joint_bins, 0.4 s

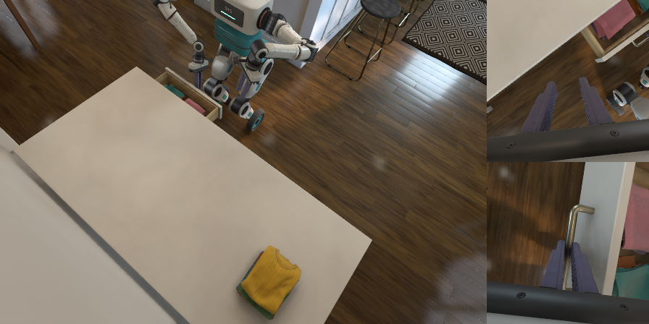R joints 101 12 -133 117 -134 45 36, 408 -3 715, 35 25 -90, 93 -1 36, 12. L joints 119 64 -96 90 -74 97 0, 486 363 1031, 17 -14 -98, -48 -88 4, 40. Torso joints 280. Base. Camera 1302 903 2128, -42 -23 -88, -62 78 9

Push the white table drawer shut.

131 128 126 109 145 112 107 0 128 128 128 128 128 128 128 79 128 128 128 128
